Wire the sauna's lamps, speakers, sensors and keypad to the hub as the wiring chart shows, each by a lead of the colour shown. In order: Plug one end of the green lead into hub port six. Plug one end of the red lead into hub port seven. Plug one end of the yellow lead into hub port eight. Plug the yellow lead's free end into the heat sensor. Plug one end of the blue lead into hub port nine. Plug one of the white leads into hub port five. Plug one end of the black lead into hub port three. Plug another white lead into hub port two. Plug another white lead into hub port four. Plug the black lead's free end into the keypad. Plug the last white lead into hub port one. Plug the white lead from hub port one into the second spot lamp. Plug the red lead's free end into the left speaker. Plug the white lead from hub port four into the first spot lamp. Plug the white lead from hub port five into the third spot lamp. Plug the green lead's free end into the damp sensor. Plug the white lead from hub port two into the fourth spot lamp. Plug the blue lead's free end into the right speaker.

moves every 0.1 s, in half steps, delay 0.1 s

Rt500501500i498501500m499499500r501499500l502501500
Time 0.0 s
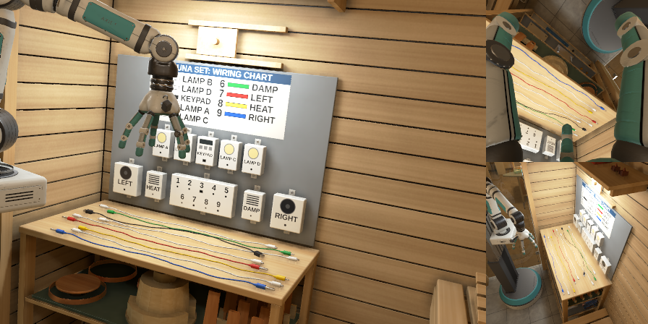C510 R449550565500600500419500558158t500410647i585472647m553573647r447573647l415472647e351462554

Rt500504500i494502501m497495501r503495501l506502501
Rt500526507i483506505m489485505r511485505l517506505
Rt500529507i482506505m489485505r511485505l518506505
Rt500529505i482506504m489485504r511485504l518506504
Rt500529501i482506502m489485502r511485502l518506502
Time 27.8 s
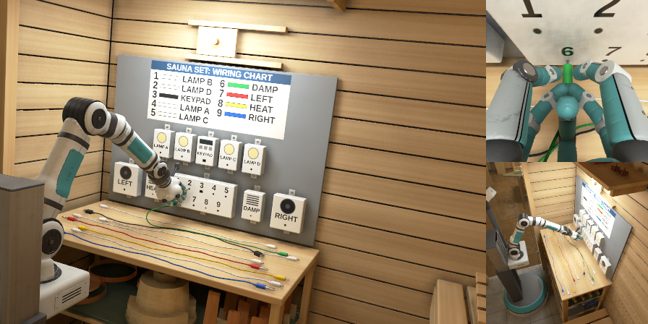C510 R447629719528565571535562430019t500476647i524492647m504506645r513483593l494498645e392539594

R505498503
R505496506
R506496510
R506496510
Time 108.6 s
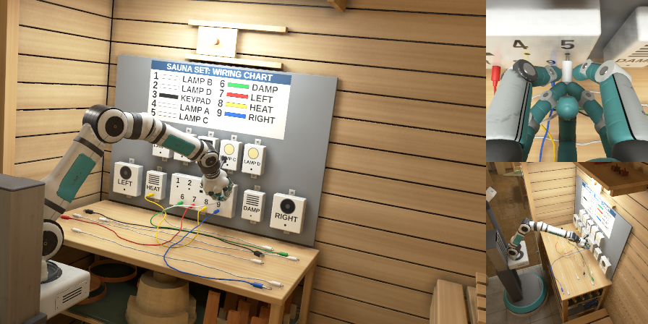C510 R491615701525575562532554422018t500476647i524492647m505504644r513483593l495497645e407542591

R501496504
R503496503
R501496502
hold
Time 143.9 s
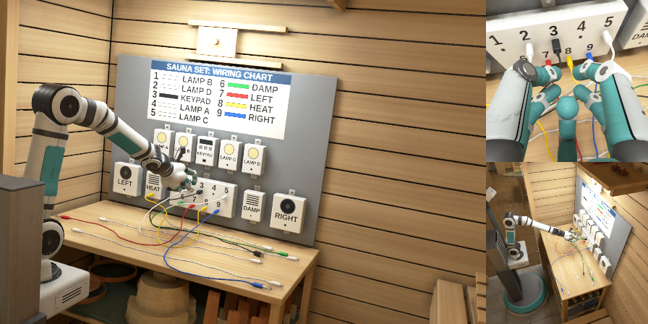C510 R460605691545552573525571434025t500476647i524492647m510514647r513483593l485495647e381530568

R512502480501506502500
R512504480500506500500
R512504480500508500500
R512504480501508502500
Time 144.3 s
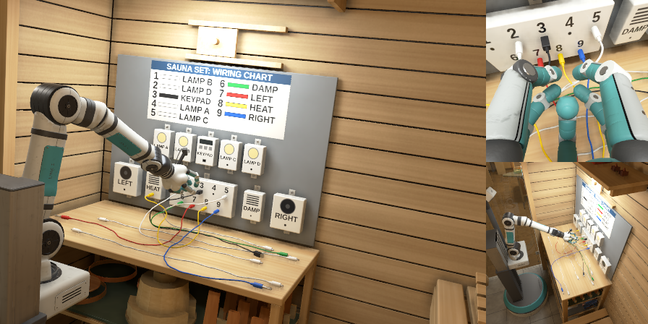C510 R463606687549551571521572433025t500476647i524492647m510514647r513483593l485495647e381530567

R515504474501510502500
R531512450500520503500
R547518426500530503500
R554520415498536504500
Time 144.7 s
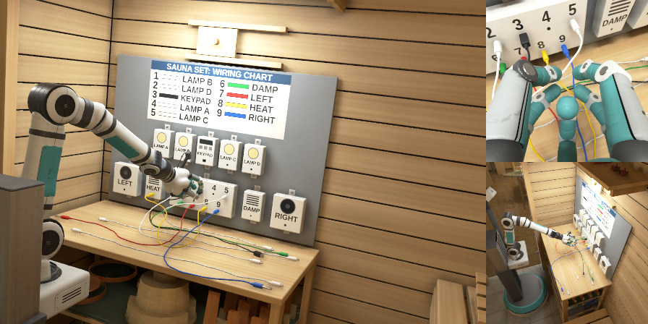C510 R471609675559552561507573432025t500476647i524492647m510514647r513483593l485495647e380529564

R552524416498536504500
R553526421498536504500
R553524424497536505500
R553524426497536505500
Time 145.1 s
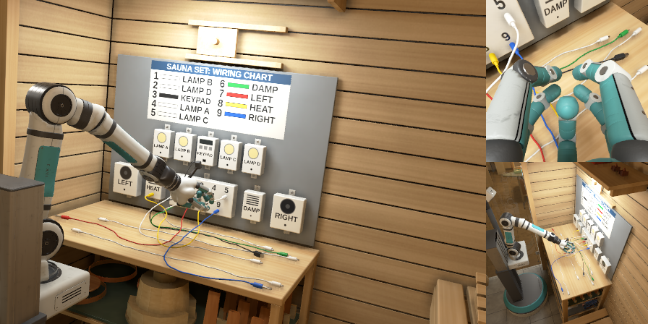C510 R482614659570555545489572431025t500476647i524492647m510514647r513483593l485495647e380529564

R551524428497536505500
R550524429495536507500
R551522430494536508500
R552524432495536510500
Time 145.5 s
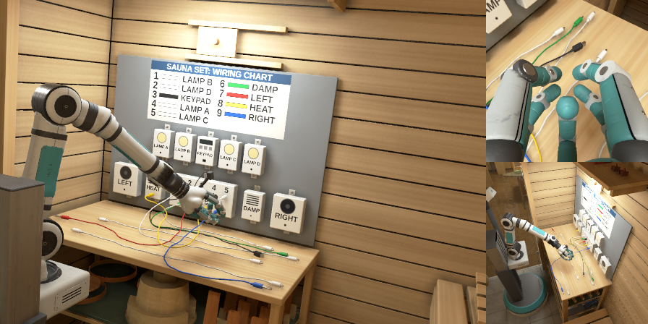C510 R493619643576560524467568435025t500476647i524492647m510514647r513483593l485495647e383530566

R551524430496536508500
R552524432496534508500
R552526432495534510500
R554526431496534511500
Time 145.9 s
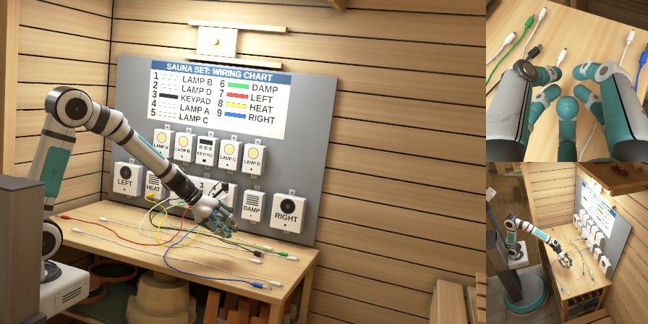C510 R505626627575566502446563445025t500476647i524492647m510514647r513483593l485495647e391531571

R556526429496534511500
R557528428496534511500
R556528427499534511500
R551526430499530508500
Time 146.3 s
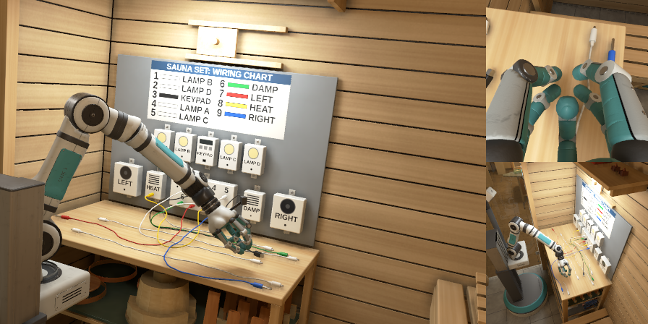C510 R517632611566573482428556460025t500476647i524492647m510514647r513483593l485495647e402535575

R545522441500522506500
R524512467500512503500
hold
hold
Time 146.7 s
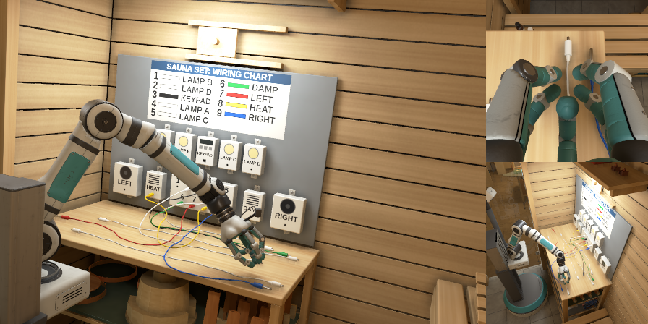C510 R524636603562575475422554468025t500476647i524492647m510514647r513483593l485495647e408537576

hold
R499498498
hold
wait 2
R522508489
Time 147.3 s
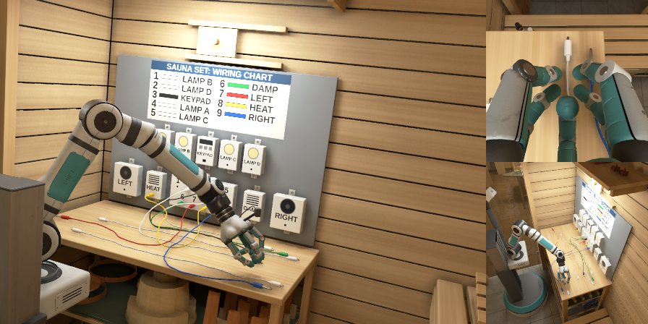C510 R523636603562574475422554468025t500476647i524492647m510514647r513483593l485495647e408537576

R547520478
R555526475
R547526478
R531530484
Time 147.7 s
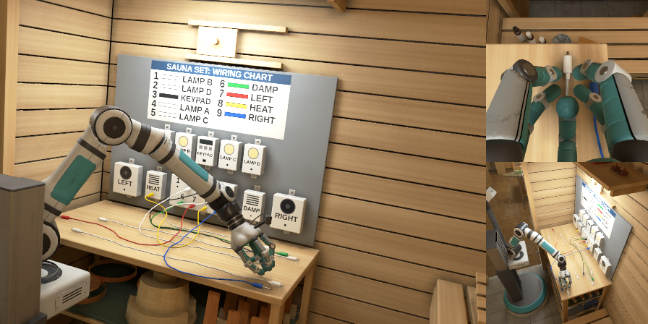C510 R535642599562575475422554468025t500476647i524492647m510514647r513483593l485495647e416542577

R518532490
R506522495
R499510498
R497504500
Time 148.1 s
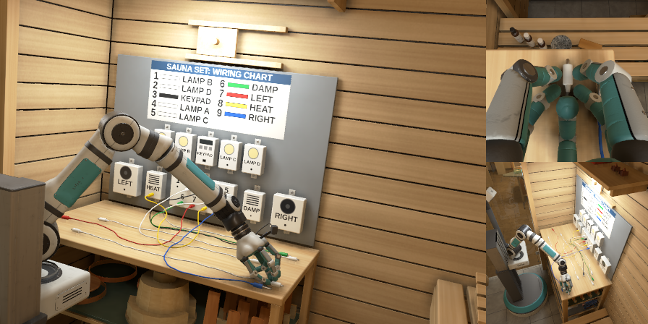C510 R537647598562574475422554468025t500476647i524492647m510514647r513483593l485495647e420544578

hold
hold
hold
hold
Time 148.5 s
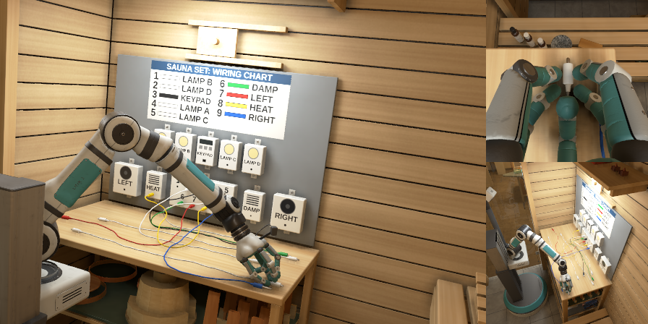C510 R537647598562574475422554468025t500476647i524492647m510514647r513483593l485495647e420544578

hold
Rm495494500l508503499
Rm495493499l509503498
Rm494492497l510503497
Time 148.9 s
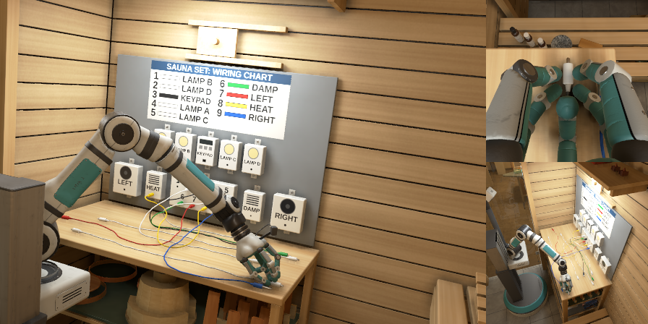C510 R537647598562574475422554468022t500476647i524492647m507510647r513483593l490497646e420544578

Rm494492496l508503496
Rm493491494l508503495
Rm492490493l510504494
Rm491489492l512506492
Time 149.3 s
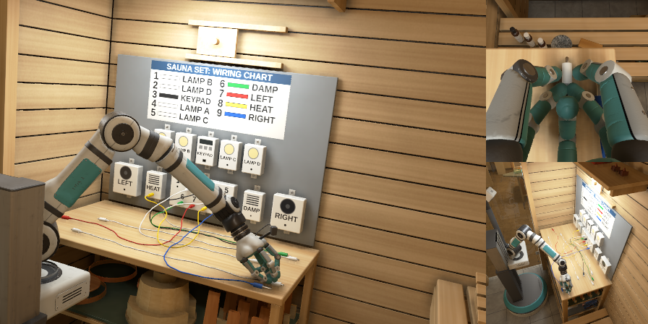C510 R537647598562574475422554468018t500476647i524492647m504504645r513483593l494497645e420544578

Rm490489491l513508491
Rm488490490l513509490
Rm487491490l513511490
hold
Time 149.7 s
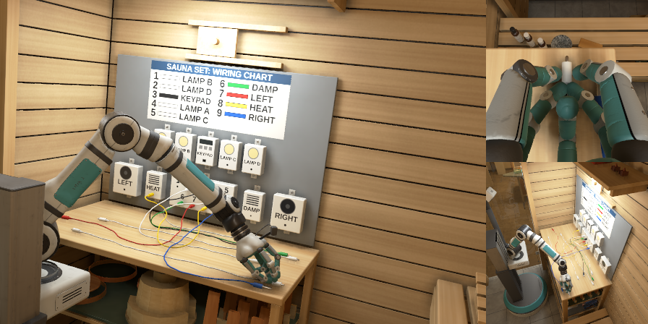C510 R537647598562574475422554468018t500476647i524492647m504504645r513483593l494497645e420544578

hold
Rm493492493l510504493
Rm493492492l510504492
hold
Rm492493493
